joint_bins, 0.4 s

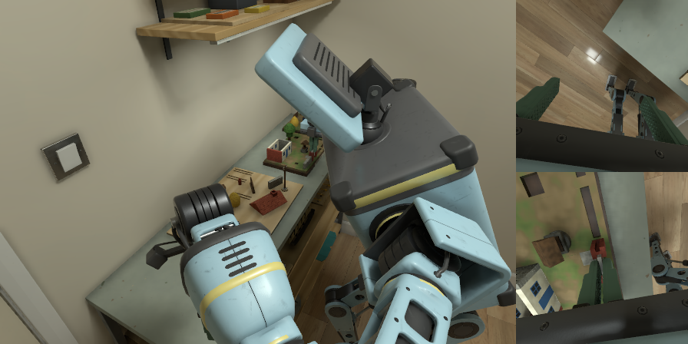R joints 115 130 -94 130 -92 83 -64, 186 -553 72, 0 0 -100, -91 42 0, 5. L joints 145 64 -94 120 110 -102 58, 408 301 244, -1 0 -100, 0 -100 0, 110. Torso joints 377. Base. Camera 290 624 741, 10 -82 -56, -100 -9 -4

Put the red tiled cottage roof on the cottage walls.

128 128 130 128 129 129 128 42 128 128 128 128 128 128 128 255 128 128 128 128
